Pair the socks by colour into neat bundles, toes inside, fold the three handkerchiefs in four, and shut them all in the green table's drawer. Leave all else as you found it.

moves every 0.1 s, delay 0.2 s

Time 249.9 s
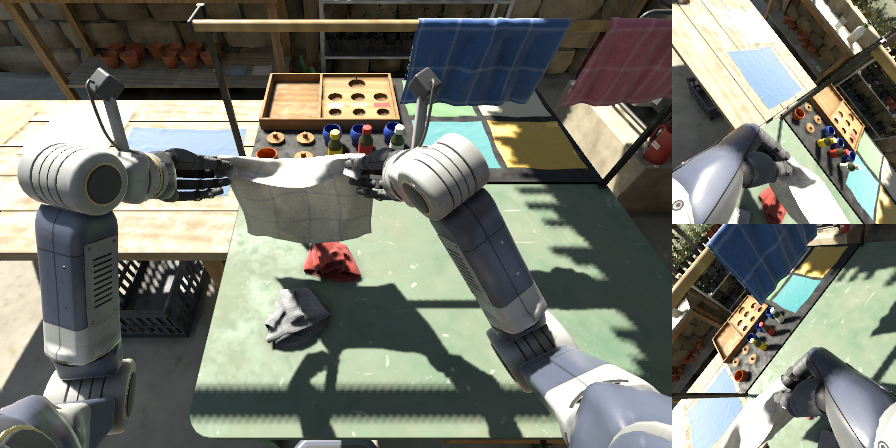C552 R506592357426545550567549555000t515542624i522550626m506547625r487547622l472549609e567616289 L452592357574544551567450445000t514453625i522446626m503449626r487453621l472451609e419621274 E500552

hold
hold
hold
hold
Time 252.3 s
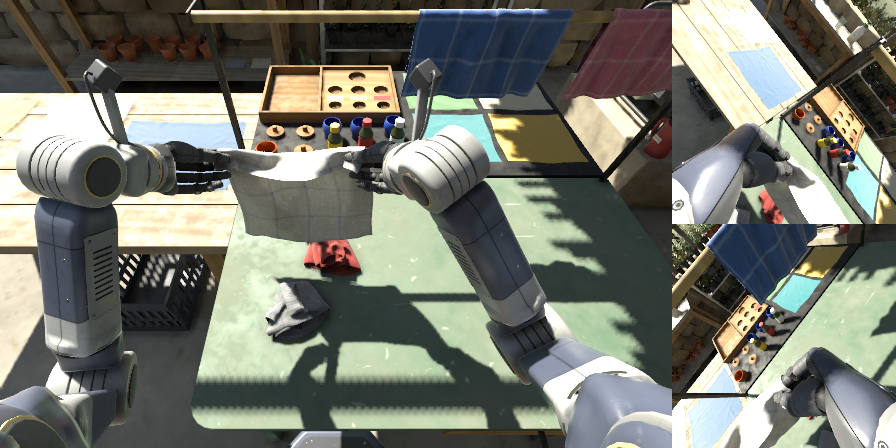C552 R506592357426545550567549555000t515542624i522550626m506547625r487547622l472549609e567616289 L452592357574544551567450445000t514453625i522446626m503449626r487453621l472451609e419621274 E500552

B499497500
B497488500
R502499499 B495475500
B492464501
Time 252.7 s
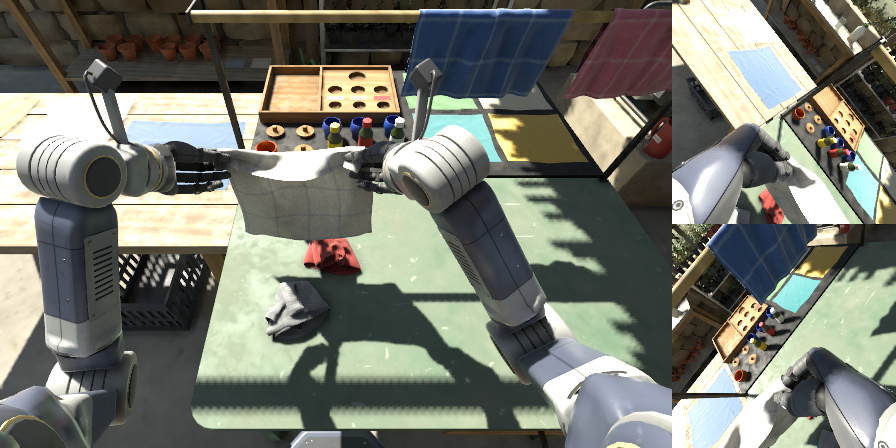C552 R507592357426545550567549555000t515542624i522550626m506547625r487547622l472549609e569616289 L452593357574544551567450445000t514453625i522446626m503449626r487453621l472451609e421621274 E500552

B489455501
B487447500
B486442500
B486440501
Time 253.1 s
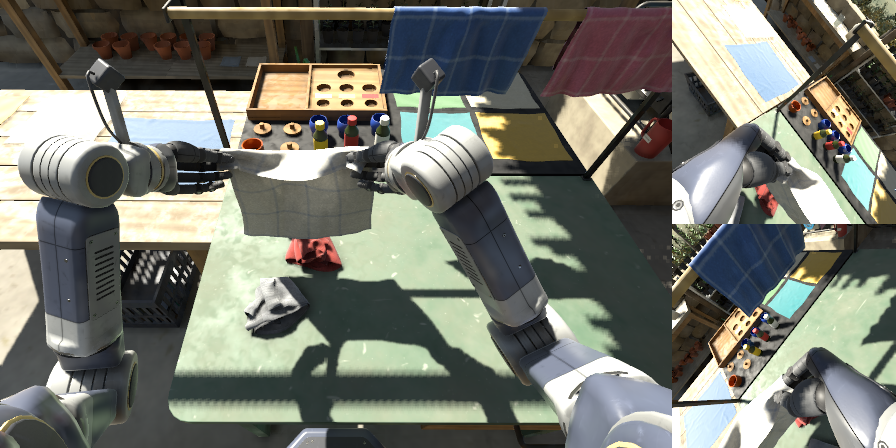C552 R507592357426545550567549555000t515542624i522550626m506547625r487547622l472549609e571617288 L453592357574544550567450445000t514453625i522446626m503449626r487453621l472451609e423621273 E500552

B486440501
B487442501
B488447501
B489455500
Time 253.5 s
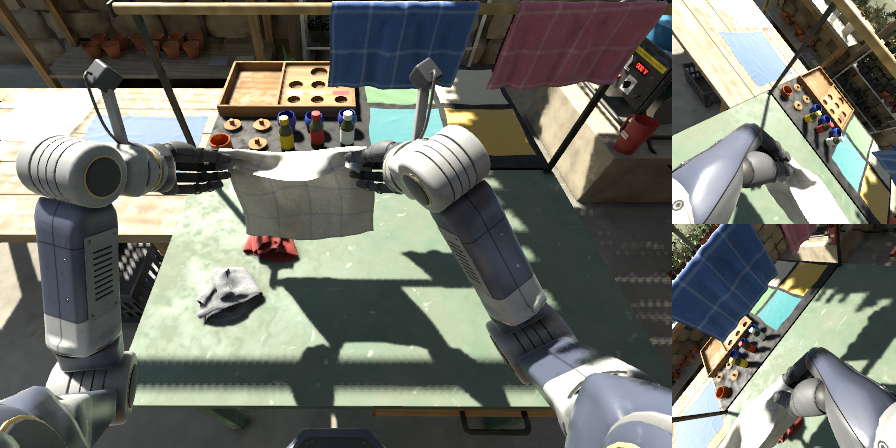C552 R506592357426545550567549555000t515542624i522550626m506547625r487547622l472549609e570616289 L452592357574544551567450445000t514453625i522446626m503449626r487453621l472451609e421621274 E500552

B491464500
B494475500
B497487501
hold
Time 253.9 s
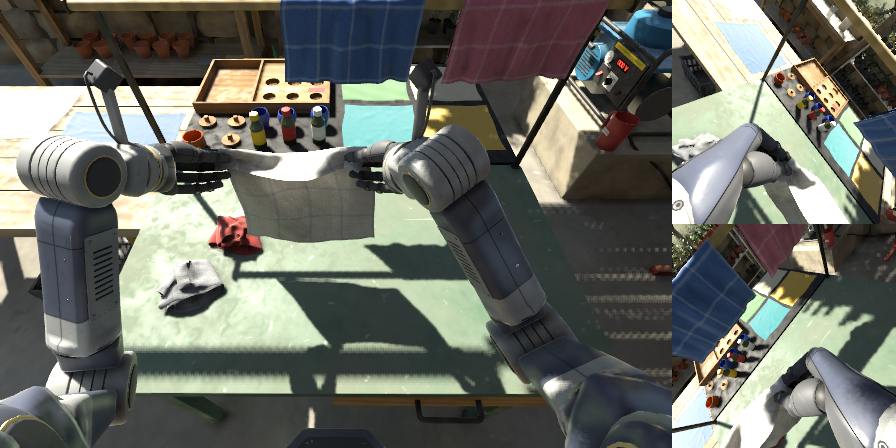C552 R506592357426544550567549555000t515542624i522550626m506547625r487547622l472549609e565616290 L452592357574545551568451445000t514453625i522446626m503449626r487453621l472451609e417621275 E500552

hold
hold
hold
hold
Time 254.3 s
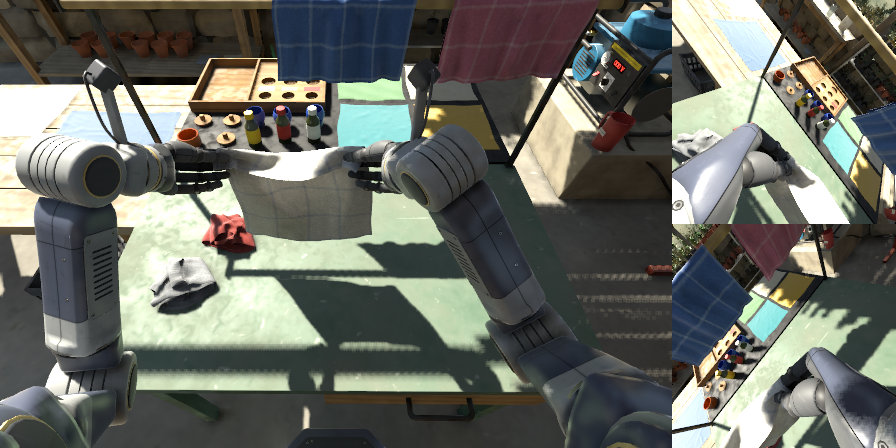C552 R506592357426545550567549555000t515542624i522550626m506547625r487547622l472549609e567616289 L452593357574544551567450445000t514453625i522446626m503449626r487453621l472451609e419621274 E500552

hold
hold
hold
hold
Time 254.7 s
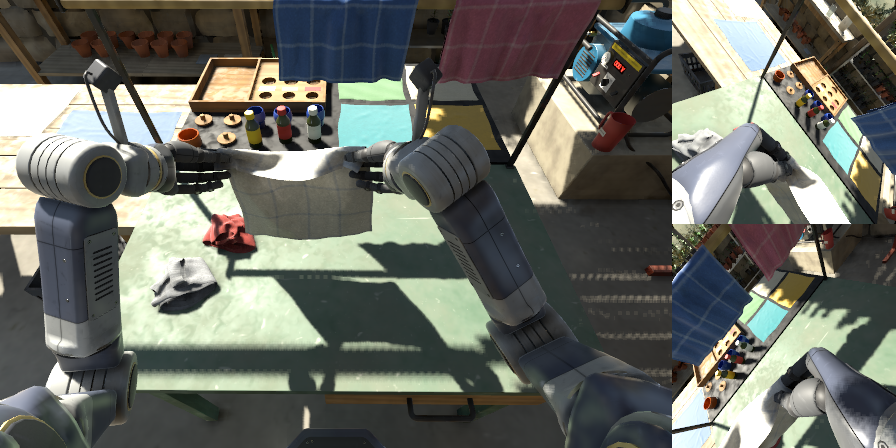C552 R506592357426545550567549555000t515542624i522550626m506547625r487547622l472549609e567616290 L452592357574544551567450445000t514453625i522446626m503449626r487453621l472451609e418621274 E500552

hold
hold
hold
hold
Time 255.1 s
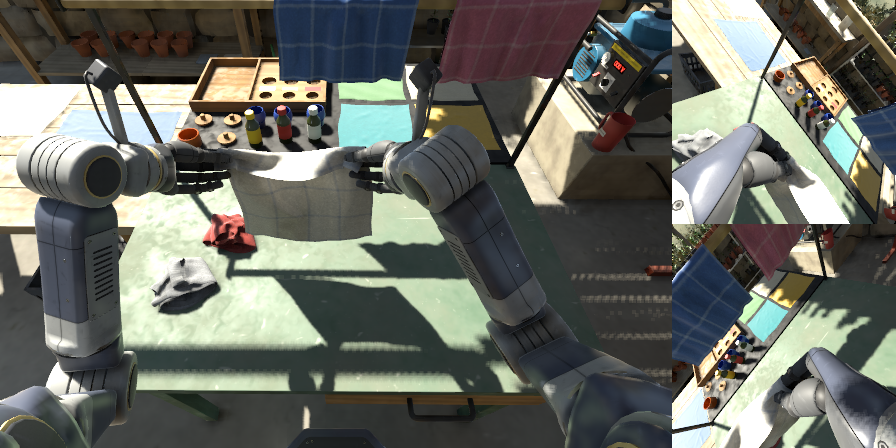C552 R506592357426545550567549555000t515542624i522550626m506547625r487547622l472549609e567616289 L452592357574544551567450445000t514453625i522446626m503449626r487453621l472451609e419621274 E500552

hold
hold
hold
hold
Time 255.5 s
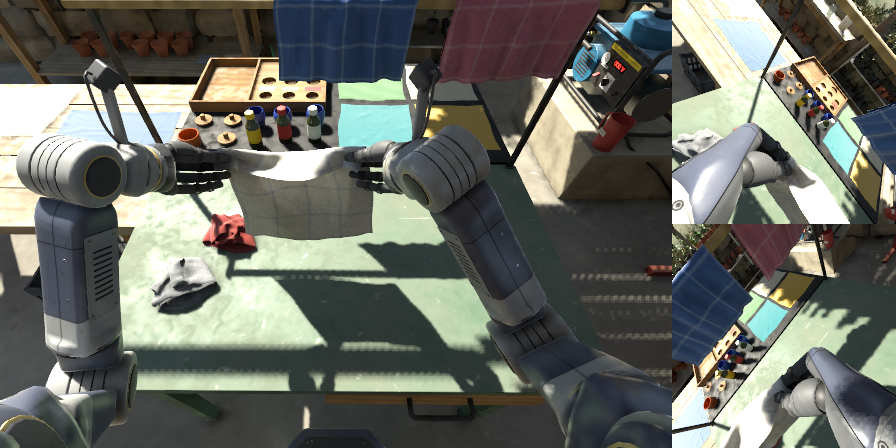C552 R506592357426545550567549555000t515542624i522550626m506547625r487547622l472549609e567616289 L452592357574544551567450445000t514453625i522446626m503449626r487453621l472451609e419621274 E500552

hold
hold
hold
hold
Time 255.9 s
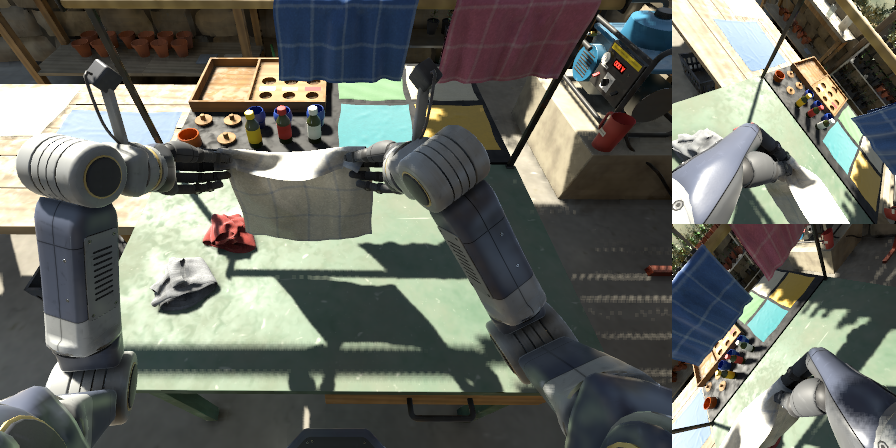C552 R506592357426545550567549555000t515542624i522550626m506547625r487547622l472549609e567616289 L452592357574544551567450445000t514453625i522446626m503449626r487453621l472451609e419621274 E500552

hold
hold
hold
hold
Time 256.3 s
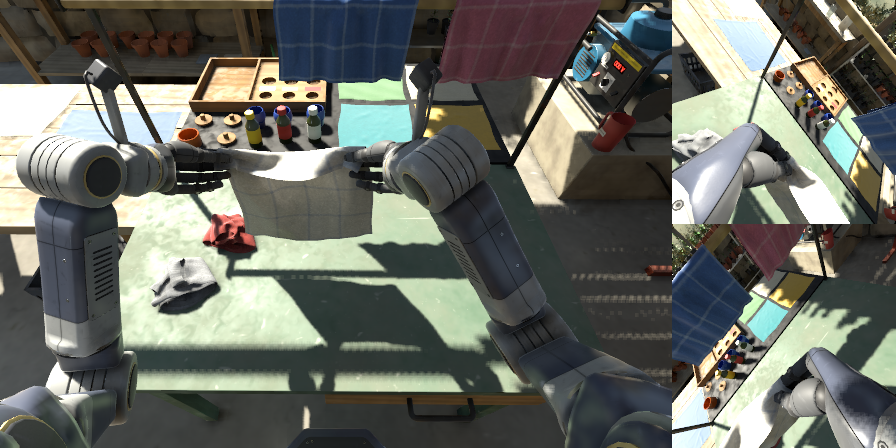C552 R506592357426545550567549555000t515542624i522550626m506547625r487547622l472549609e567616289 L452592357574544551567450445000t514453625i522446626m503449626r487453621l472451609e419621274 E500552

R503500494 L503500494
R505501490 L505501490
R507502488 L507502488
R507503487499500500500 L507503487499500500500
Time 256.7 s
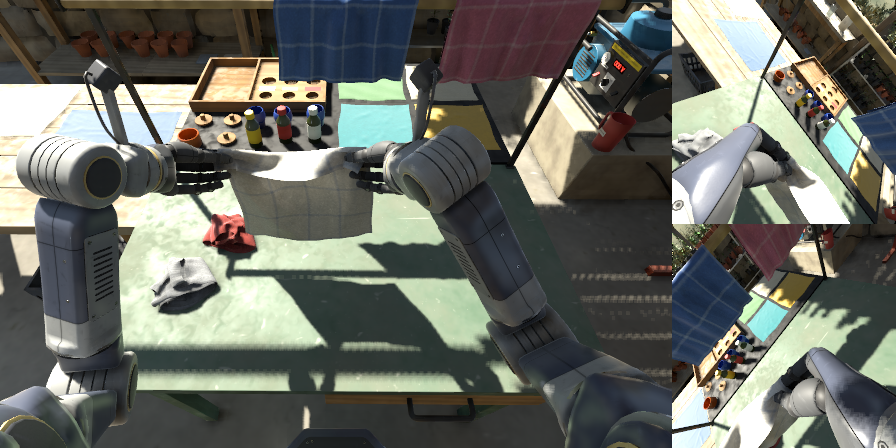C552 R507593356426545550567549555000t515542624i522550626m506547625r487547622l472549609e567617288 L453593356574544551567450445000t514453625i522446626m503449626r487453621l472451609e419622273 E500552

R507504487 L508503487
R508504487 L508504487
R508504486499500500500 L508505487499501500500
R508505486 L508505486
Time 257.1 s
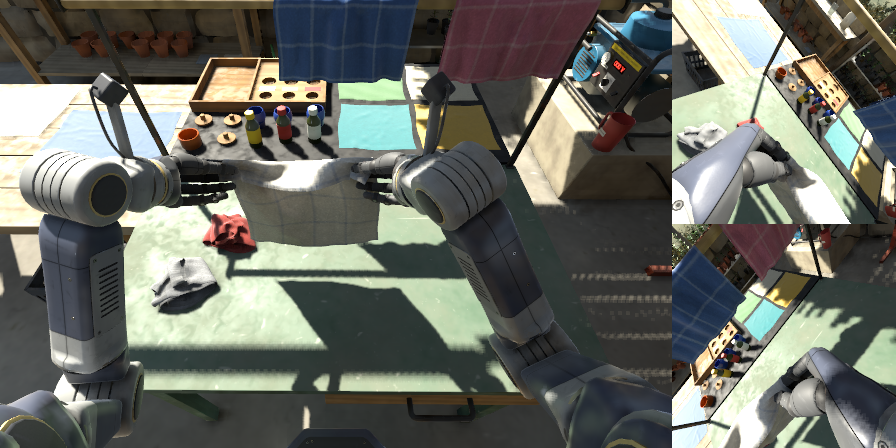C552 R510594351426545550567550555000t515542624i522550626m506547625r487547622l472549609e568620283 L456594351574545550567450446000t514453625i522446626m503449626r487453621l472451609e422625270 E500552

R508506486499500500500 L508506486498500500500
R508506486498500500500 L508506486498500500500
R508507486498500500500 L508507487498500500500
R508508487498500500500 L508508487498500500500
